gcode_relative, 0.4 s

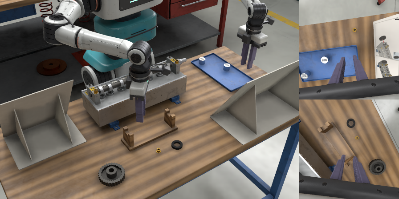R 543 -306 142, 0 0 -100, 67 -75 0, 26. L 518 319 91, 0 0 -100, 100 -9 0, 26. Base. Camera 1321 -900 995, -61 49 -62, 63 78 0

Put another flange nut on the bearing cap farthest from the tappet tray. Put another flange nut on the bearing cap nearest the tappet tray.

T1 G91 G1 X59.7 Y16.5 Z-44.2 A0.2 B0.0 C25.2 S26.4
T2 G91 G1 X34.7 Y75.9 Z-34.7 A0.0 B0.0 C26.5 S26.3
